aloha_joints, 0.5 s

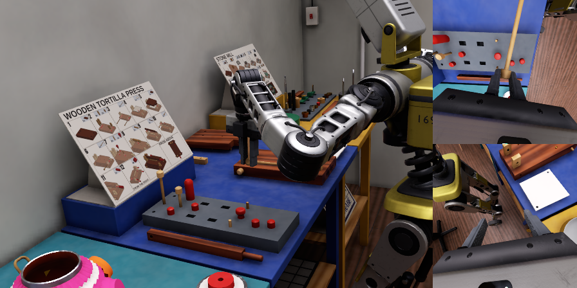R joints 111 113 -102 123 127 -92 -75, 241 -338 187, 0 65 -76, 100 0 0, 79. L joints 123 101 -100 131 98 -110 -56, 266 398 209, 4 3 -100, -100 -6 -4, 19. Torso joints 419. Base. Camera -461 1233 643, 67 -67 -33, -72 -69 -9
[2.150, 1.761, -1.744, 2.278, 1.707, -1.919, -0.969, 0.17, 1.932, 1.978, -1.774, 2.147, 2.213, -1.597, -1.310, 0.72, 0.419, 0.000, 0.000, 0.000]

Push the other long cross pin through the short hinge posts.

[1.880, 1.736, -2.036, 2.293, 1.802, -1.457, -0.773, 0.00, 1.932, 1.977, -1.774, 2.146, 2.213, -1.596, -1.310, 0.72, 0.419, 0.000, 0.000, 0.000]
